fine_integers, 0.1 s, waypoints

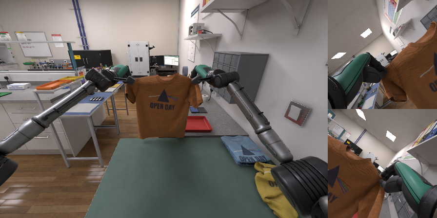R 766 -150 1298, 72 18 -67, 65 18 74, 0, tips 15 48 121, 20 61 126, 3 56 124, -12 52 122, -28 54 109. L 757 170 1300, 73 -12 -67, -66 11 -74, 0, tips 14 -45 123, 21 -50 125, 3 -52 126, -13 -47 122, -27 -49 110. Base. Head 0 24. Camera 104 0 1458, 90 0 -43, 0 -100 0
76573,-14998,129819,15181,19737,8669,0,1501,4831,12067,1985,6081,12600,316,5582,12407,-1228,5188,12159,-2787,5440,10889,75723,17043,130016,-15974,18843,-8341,0,1368,-4495,12316,2072,-4982,12545,343,-5196,12581,-1290,-4661,12191,-2716,-4909,10962,0,0,0,-6,4196

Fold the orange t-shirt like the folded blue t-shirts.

76588,-15007,129822,15185,19734,8670,0,1853,6677,11050,1958,4042,11790,441,5062,12200,-1229,5339,12159,-2777,5531,10891,75646,16978,130114,-15977,18836,-8336,0,1941,-7274,10805,1899,-3269,11696,474,-4138,12030,-1293,-4710,12159,-2710,-4946,10962,-22,48,-5,-6,4263
